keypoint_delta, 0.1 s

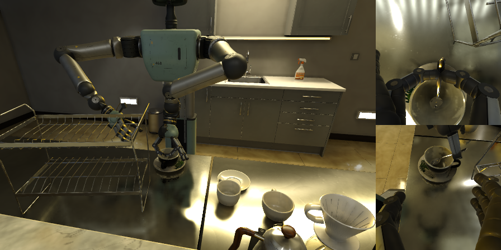R -260 445 901, 77 60 -23, -17 -16 -97, 111, tips 0 -65 145, 23 64 147, 0 64 147, -23 64 147. L -105 507 792, -14 86 -49, -97 -2 25, 1, tips 0 13 129, 23 -92 137, 0 -6 130, -23 -97 134. Camera 1477, 0 41 91, 100 0 0

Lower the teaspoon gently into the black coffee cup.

R500500500501501504499499495t500500500i500500500m500500500r500500500 L499503500504500499496500501t500497498i500500500m500504498r500499500
